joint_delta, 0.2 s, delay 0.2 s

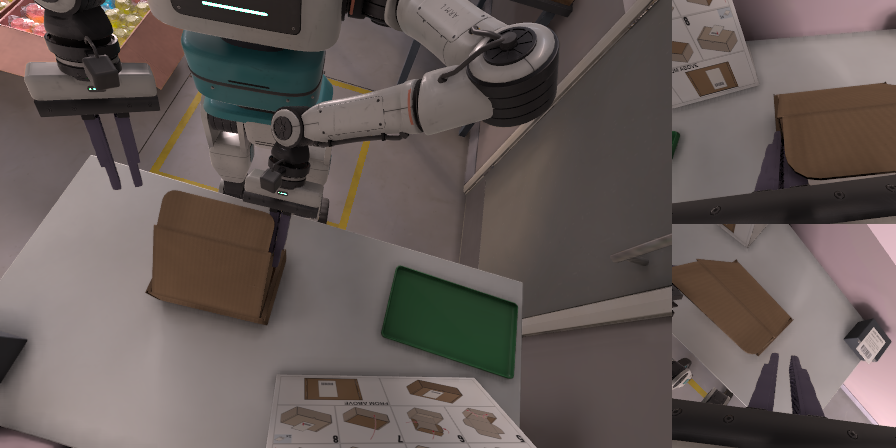R joints 136 34 -117 130 -82 70 57, 401 -131 1069, 38 -3 -92, 48 -85 23, 17. L joints 110 26 -130 131 -138 65 119, 452 101 922, 60 -7 -80, -8 -100 3, 2. Torso joints 390. Base. Camera 643 170 1548, -41 6 -91, -11 99 12

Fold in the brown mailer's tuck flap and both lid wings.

R468404551399509508191537 L499502499496503494495502 B500500500
